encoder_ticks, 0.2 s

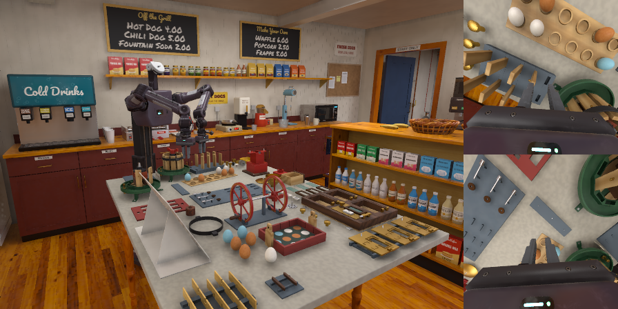R joints 109 30 -136 70 -61 28 -157, 599 -297 220, 0 0 -100, -96 -29 0, 18. L joints 108 14 -128 99 -54 12 -9, 460 58 173, 0 0 -100, -4 -100 0, 29. Torso joints 856. Base. Camera 1720 -1645 621, -49 84 -22, 86 51 -1
3294,2395,498,2840,1357,2362,256,18,3274,2204,590,3170,1432,2188,1943,29,856,0,0,2048

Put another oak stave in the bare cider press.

3294,2395,497,2840,1357,2363,256,18,3269,2234,574,3212,1444,2155,1767,29,855,0,0,2048
